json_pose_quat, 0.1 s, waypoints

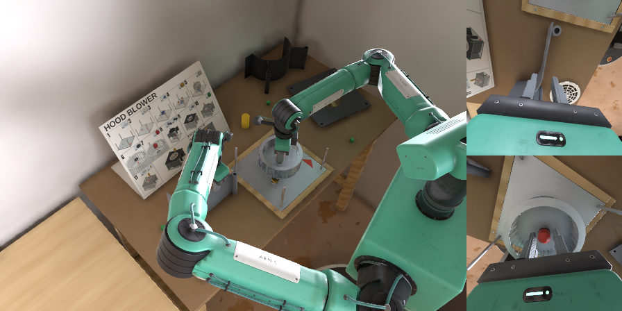R 502 -188 95, 0 0 -100, 42 -91 0, 35. L 607 64 154, -1 -1 -100, -98 19 1, 30. Base. Camera 171 607 1277, 32 -48 -81, -84 -55 0
{"right": {"position": [0.502, -0.188, 0.095], "rotation": [0.001, -0.976, -0.216, -0.002], "gripper": 0.035}, "left": {"position": [0.607, 0.064, 0.154], "rotation": [0.005, 0.636, -0.772, 0.000], "gripper": 0.030}, "base": [0.000, 0.000, 0.000]}

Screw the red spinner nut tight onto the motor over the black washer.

{"right": {"position": [0.502, -0.188, 0.096], "rotation": [0.002, -0.914, -0.406, -0.001]}, "left": {"position": [0.606, 0.064, 0.154], "rotation": [0.002, 0.636, -0.772, -0.002]}, "base": [-0.001, 0.000, 0.000]}
